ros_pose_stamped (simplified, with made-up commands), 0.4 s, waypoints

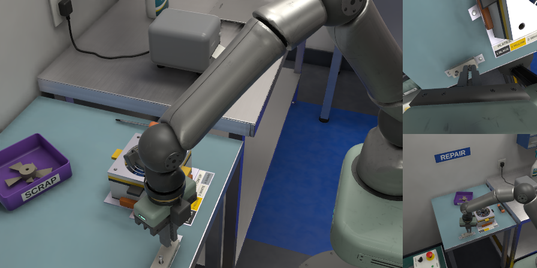R 431 370 846, 0 0 -100, -37 -93 0, 7. Base. Camera 191 894 1586, 24 -72 -65, -95 -32 0
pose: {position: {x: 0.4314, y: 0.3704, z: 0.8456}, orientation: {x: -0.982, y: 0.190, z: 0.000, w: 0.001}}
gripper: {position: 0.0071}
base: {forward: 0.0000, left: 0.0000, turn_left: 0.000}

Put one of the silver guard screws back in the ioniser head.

pose: {position: {x: 0.4340, y: 0.3650, z: 0.9178}, orientation: {x: -0.982, y: 0.190, z: 0.000, w: 0.002}}
gripper: {position: 0.0002}
